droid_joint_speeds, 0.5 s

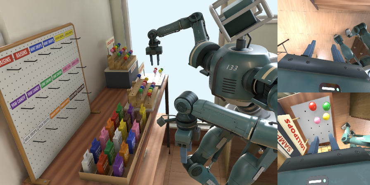R joints 40 131 -67 92 -58 74 -93, 148 -660 150, -2 2 -100, -82 57 2, 33. L joints 89 51 -80 108 -88 99 11, 436 217 124, 0 0 -100, -72 -69 0, 53. Torso joints 312. Base. Camera 775 756 686, -29 -85 -44, -93 36 -9

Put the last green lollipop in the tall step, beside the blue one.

[0.22, -0.05, -0.48, -0.31, 0.00, -0.14, -0.44, 0.70, 0.00, 0.00, 0.00, 0.00, 0.00, 0.00, 0.00, 0.52, 0.000, 0.000, 0.000, 0.000]
